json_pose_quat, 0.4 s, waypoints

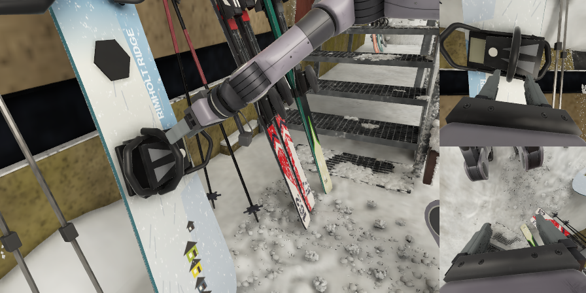R 341 20 775, 0 0 -100, 0 100 0, 94. L 370 788 572, 50 61 -61, -68 72 16, 52. Camera -295 852 842, 88 -20 -42, -24 -97 -4
{"right": {"position": [0.341, 0.020, 0.775], "rotation": [0.000, 0.000, 1.000, 0.001], "gripper": 0.094}, "left": {"position": [0.370, 0.788, 0.572], "rotation": [0.377, -0.300, 0.847, 0.226], "gripper": 0.052}}

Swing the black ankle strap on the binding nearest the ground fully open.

{"left": {"position": [0.395, 0.810, 0.551], "rotation": [0.376, -0.298, 0.848, 0.226]}}
